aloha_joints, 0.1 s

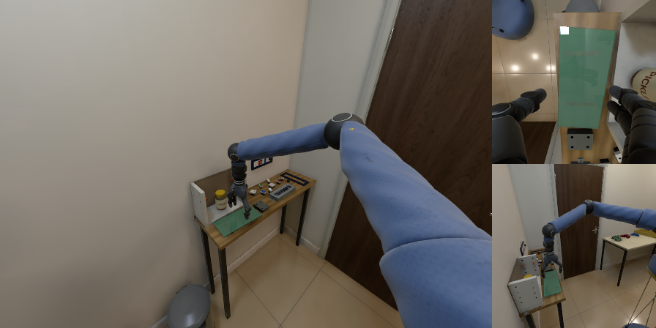R joints 106 29 -119 88 -69 14 126, 861 -197 107, 0 0 -100, 93 37 0, 110, tips 0 -61 177, 15 71 178, -15 72 178. Torso joints 701. Base. Camera 147 -31 730, 87 -25 -42, -27 -96 0
[1.843, 0.507, -2.079, 1.535, -1.206, 0.246, 2.202, 0.72, 0.000, -0.061, 0.177, 0.015, 0.071, 0.178, -0.015, 0.072, 0.178, 0.701, 0.000, 0.000, 0.000]

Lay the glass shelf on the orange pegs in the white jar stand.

[1.843, 0.507, -2.079, 1.535, -1.206, 0.246, 2.202, 0.77, 0.000, -0.062, 0.177, 0.015, 0.076, 0.178, -0.015, 0.080, 0.177, 0.701, 0.000, 0.000, 0.000]
